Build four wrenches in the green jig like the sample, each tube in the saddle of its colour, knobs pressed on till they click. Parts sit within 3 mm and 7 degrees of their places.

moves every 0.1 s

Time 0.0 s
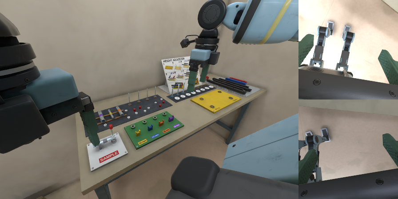C530 R547546354500600500565500576110e610505310 L468544276500600501565499576110e417522228 E450530

hold
hold
B501497498
B503494496
B504491494
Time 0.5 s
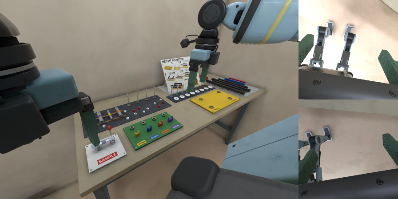C530 R547546354500600500565500576110e609505310 L468544276501600501565499576110e416522228 E450530

B505488492
B505485491
B506483489
B508480487
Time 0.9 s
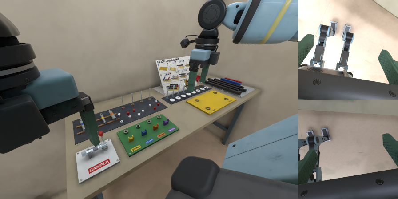C530 R547546354500600500565500576110e609505309 L468544276501600501565499576110e416522227 E450530

B509477486
B510475484
B510473482
B511471481
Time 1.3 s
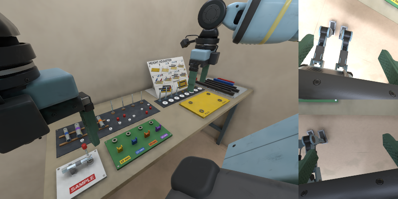C530 R547546354500600500565500576110e608505309 L468544276501600501565499576110e416522226 E450530

B512469481
B512468480
B513466478
B514464477
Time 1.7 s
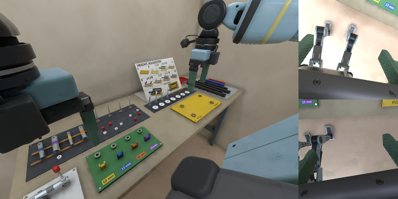C530 R547546354500600500565500576110e608505309 L468544276501600501565499576110e416522225 E450530

B514463476
B514463476
B514462475
B514461475
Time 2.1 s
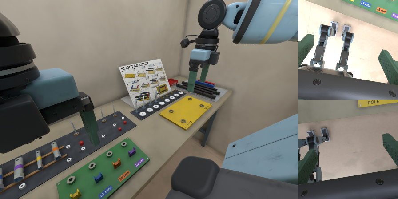C530 R547546354500600500565500576110e608505309 L468544276501600501565499576110e416522225 E450530

B515461475
B515461475
B515461475
B514462476
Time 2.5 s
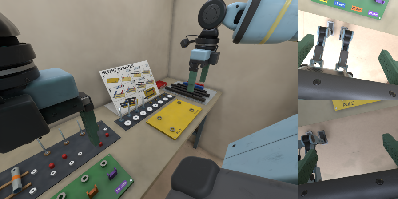C530 R547546354500600500565500576110e608505308 L468544276501600501565499576110e416522225 E450530

B514462476
B514463476
B513464477
B513466478
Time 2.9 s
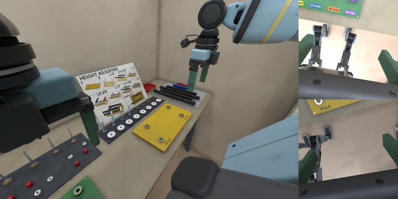C530 R547546354500600500565500576110e608505308 L468544276501600501565499576110e416522225 E450530

B513467479
B512469480
B511471481
B510472482
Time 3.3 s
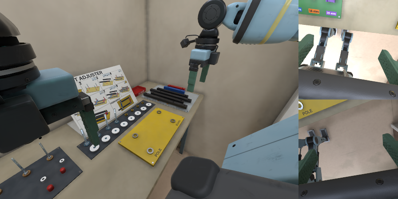C530 R547546354500600500565500576110e608505309 L468544276500600501565499576110e416522226 E450530

B510474484
B509477485
B508480487
B507483489
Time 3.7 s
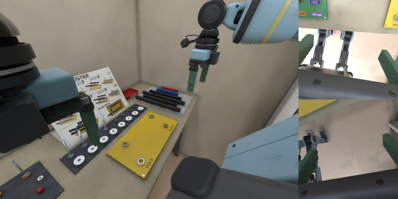C530 R547546354500600500565500576110e609505309 L468544276500600501565499576110e416522227 E450530

B506485490
B505487492
B504490494
B503493496
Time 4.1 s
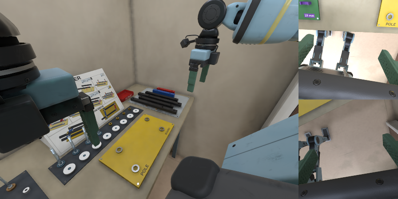C530 R547546354500600500565500576110e609505310 L468544276500600501565499576110e417522228 E450530

B501497497
hold
hold
hold
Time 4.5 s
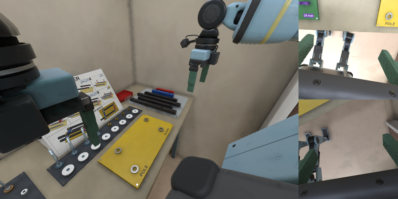C530 R547546354500600500565500576110e610505310 L468544276500600501565499576110e417522228 E450530

hold
hold
E512502
E536507
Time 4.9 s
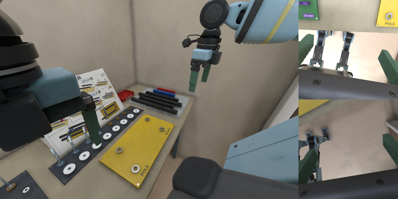C530 R549546354500600500566500575110e610505309 L469544277501600501566499575110e417522229 E451530

E568513
E600519
E626523
E641526
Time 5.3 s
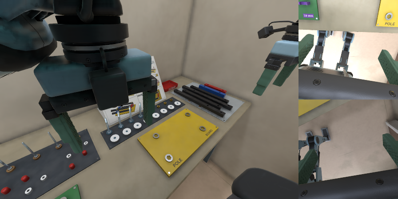C535 R599545321500600500592500538110e634503253 L493542286501600501592499538110e425521267 E477535

E646527
E637526
E618522
E589517
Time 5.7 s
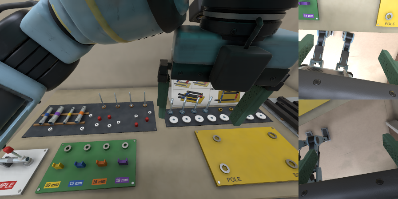C541 R633542253500600500598500481110e626501177 L526540282501600500598499481110e459518303 E511541

E554510
hold
hold
hold
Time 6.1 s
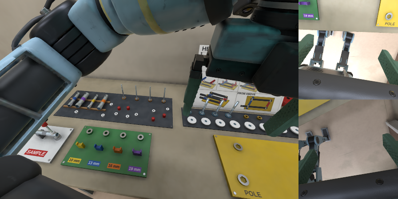C543 R635542235500600500595500468110e617500161 L533539279501600500595499468110e469518308 E518543

hold
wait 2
L493504509500499500460e486495504
L485509520500498500460e472490507
L478514530500498500460e460487508
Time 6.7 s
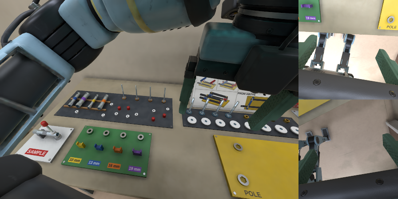C543 R635542235500600500595500468110e617500161 L530541283501600500595499469093e462516310 E518543

L474517536500498500460e454487507
L472517538499498500460e453488504
L472518538499498500462e458494503
L472518539500498500500
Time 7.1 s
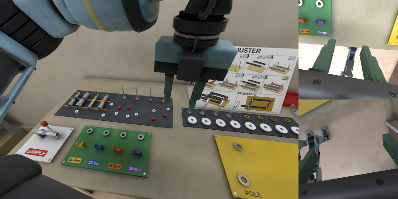C543 R635542235500600500595500468110e617500161 L518549300501600500596499472036e443511312 E518543

L472518539500498500500
L472519539500498500500
L472518539500498500500
L472518538500498500500e473512501
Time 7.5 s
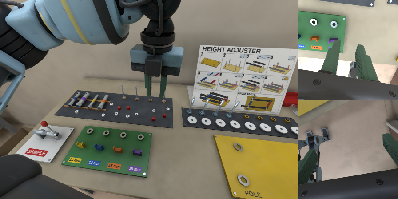C543 R635542235500600500595500468110e617500161 L506558317501600499597499475026e429519315 E518543

L473518538501498500500e475512500
L473517538501498500500e478513500
L472518539500498500500
L472518539500498500500
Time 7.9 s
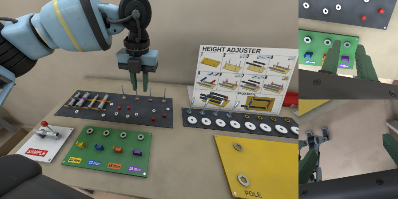C543 R635542235500600500595500468110e617500161 L493566335501600500598499478026e419525315 E518543

L472518538500497500500
L473519538
L473519539501498501500
L472518539501498501500
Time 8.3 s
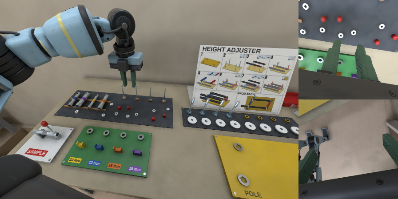C543 R635542235500600500595500468110e617500161 L481574352501600500598499481026e414531315 E518543

L473518538500498500500
L475517536500498500500
L478516532501498500500
L484512522501498500500
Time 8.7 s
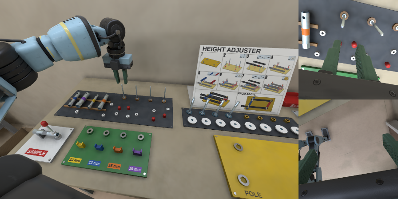C543 R635542235500600500595500468110e617500161 L470581368501600500599499484026e413535316 E518543

L491510512500498500500
L497505506
hold
hold
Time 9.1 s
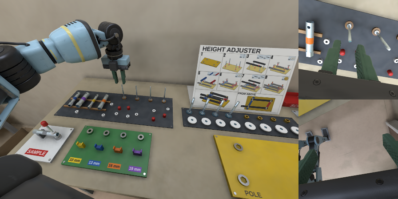C543 R635542235500600500595500468110e617500161 L468584372501600499599499486026e414537316 E518543

hold
L500505503
L501510505e502501500
L501515503
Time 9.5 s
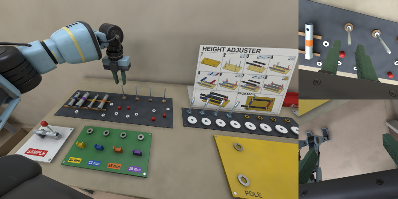C543 R635541235500600500595500468110e617500161 L468586373501600500599499486026e415536316 E518543

L500515501
L500513500
L500509500
L500505500
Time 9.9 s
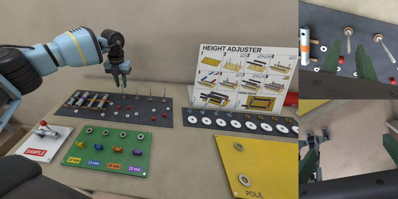C543 R635541235500600500595500468110e617500160 L468591373501600500599499486026e415538316 E518543

hold
hold
L500499500500500500474
hold
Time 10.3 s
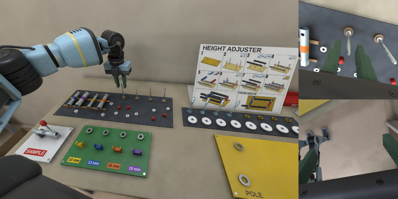C543 R635541235500600500595500468110e617500161 L468591373501600500599499486018e414538316 E518543

hold
hold
hold
hold
L499488498
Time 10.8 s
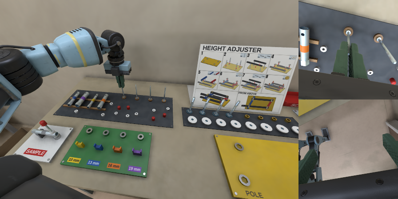C543 R635541235500600500595500468110e617500161 L468591373501600500599499486004e415538316 E518543

L497477493
L489479477
L480487460
L475493452500500500500
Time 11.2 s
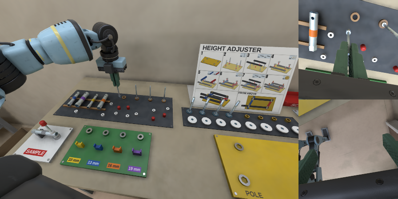C543 R635541235500600500595500468110e617500161 L463583363501600500599499486004e404535312 E518543

L476497450
L476500450e460501475
L476500451e461502473
L476500450e465503472
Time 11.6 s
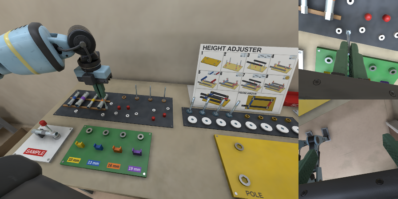C543 R635541235500600500595500468110e617500160 L452582341501600501599499486004e385536301 E518543

L477501450e466504470
L478502453e470505470
L480504459
L487508472
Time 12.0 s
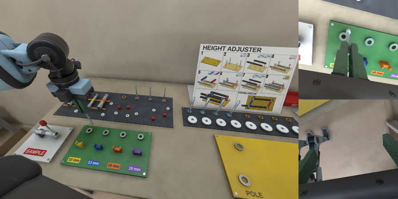C543 R635541235500600500595500468110e617500161 L442583321501600501599499486004e372538288 E518543

L493511486
L498508495
L500503499
hold
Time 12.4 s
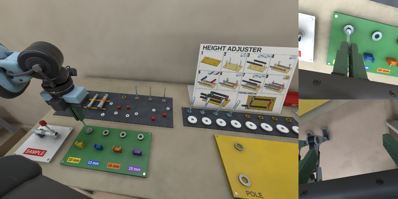C543 R635541235500600500595500468110e617500160 L440586318501600500599499486004e370539286 E518543

hold
L500500501501500500500
L500501502
L500502501
L500502500
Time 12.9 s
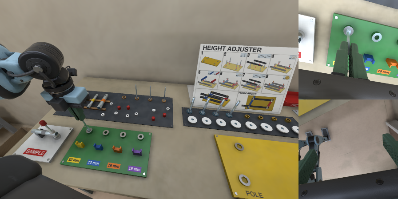C543 R635541235500600500595500468110e617500160 L440586318501600501599499486004e370540286 E518543

L500503500
L500505500
L500507500
L500507500
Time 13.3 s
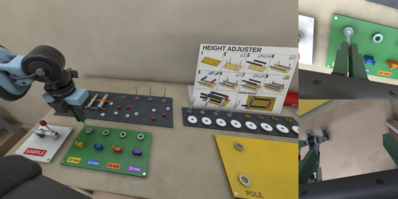C543 R635541235500600500595500468110e617500161 L440588318501600501599499486004e370540286 E518543

L500505500
hold
hold
hold
L500502500500500500522
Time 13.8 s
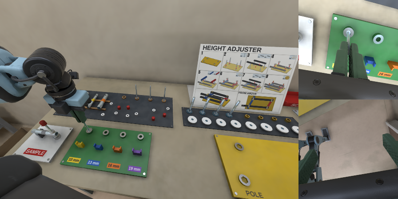C543 R635541235500600500595500468110e617500161 L440589318501600501599499486004e369540286 E518543

hold
hold
hold
L501495505
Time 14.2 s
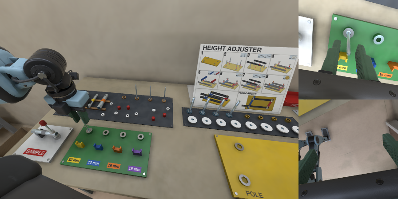C543 R635541235500600500595500468110e617500160 L440590318501600501599499486026e369541285 E518543

L502488513
L506486524
L514488535
L523492540e528491529
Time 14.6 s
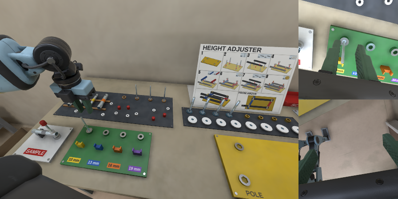C543 R635540235500600500595500468110e617500161 L442585326501600501599499486026e375539292 E518543

L530496538e533491531
L534498535e536492530
L536499534
L536499535
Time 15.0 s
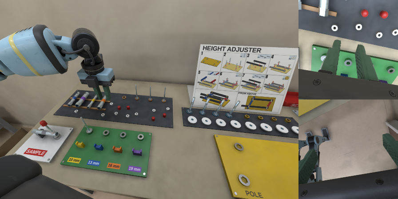C543 R635541235500600500595500468110e617500161 L458584344500600500599500486026e391536305 E518543

L536500534
L536500534
L536499535
L535499533
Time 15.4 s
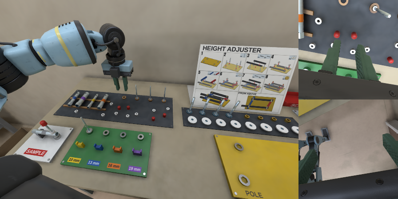C543 R635541235500600500595500468110e617500161 L474583359500600500599500486026e411535315 E518543

L532500530
L525502524
L516503516
L508503508
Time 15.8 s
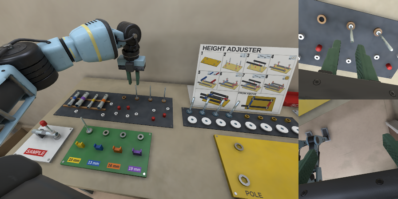C543 R635541235500600500595500468110e617500161 L485584369500600500599500486026e427535318 E518543

L503502503
hold
hold
L500511501
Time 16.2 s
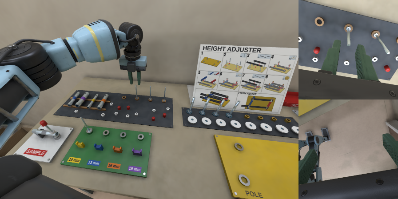C543 R635541235500600500595500468110e617500161 L486584370500600501599500486026e428536319 E518543

L500520501
L500520500e500504501
L500513500e499502500
L500505500
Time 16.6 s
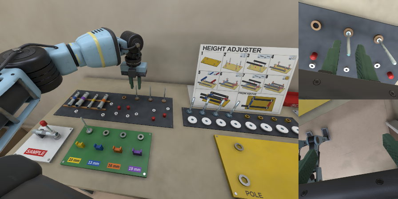C543 R635541235500600500595500468110e617500160 L486592370500600501599500486026e428538319 E518543

L500502500
hold
L500500500500500500474
hold
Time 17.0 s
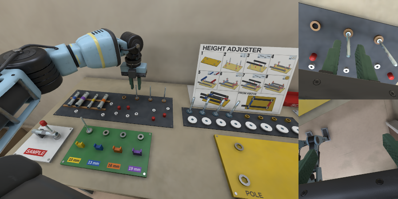C543 R635541235500600500595500468110e617500161 L486592370501600501599500486018e428538319 E518543

hold
hold
hold
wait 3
L499488498
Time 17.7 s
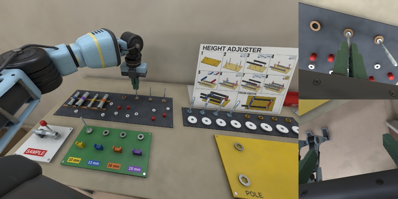C543 R635541235500600500595500468110e617500161 L486592370501600501599500486004e428538319 E518543

L497477494
L488478477
L480487460
L476493452
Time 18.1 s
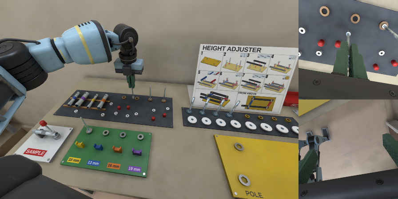C543 R635541235500600500595500468110e617500161 L481584361501600502599500486004e417535316 E518543

L475497450
L475499451
L476500451e463499482
L476500451e466497481
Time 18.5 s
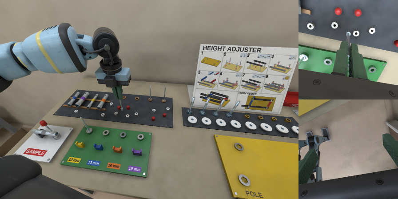C543 R635541235500600500595500468110e617500160 L470583339501600502599499486004e398535309 E518543

L476501451
L477502453499500501500
L480504459
L487508473
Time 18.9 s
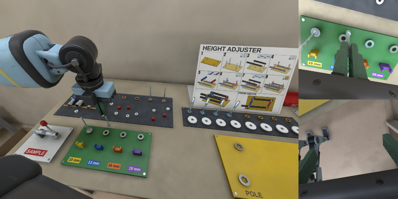C543 R635541235500600500595500468110e617500161 L460584319500600502599500486004e385536301 E518543

L494511486
L498508495
hold
hold
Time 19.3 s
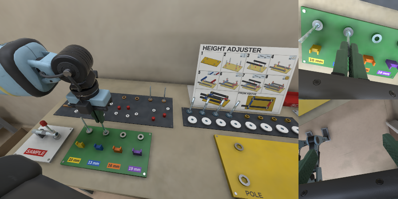C543 R635541235500600500595500468110e617500161 L458587316500600501599500486004e383537299 E518543

hold
L500501500
L500502500
L500504500
L500506500
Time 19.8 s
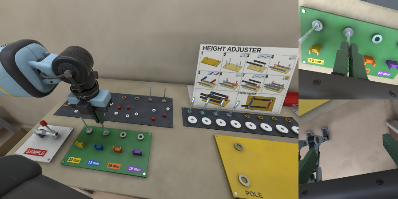C543 R635541235500600500595500468110e617500161 L459588316500600501599500486004e383538299 E518543

L500507500
L500507500
L500505500
hold
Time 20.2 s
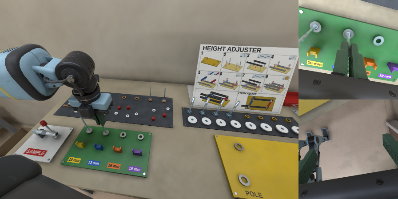C543 R635541235500600500595500468110e617500161 L459591316500600501599500486004e383539299 E518543

hold
L500501500500500500522
hold
hold
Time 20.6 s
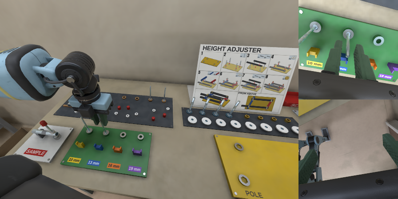C543 R635541235500600500595500468110e617500161 L459591316500600501599500486027e383539299 E518543

hold
L500496505
L502489513
Re500501500 L507486523e511491508
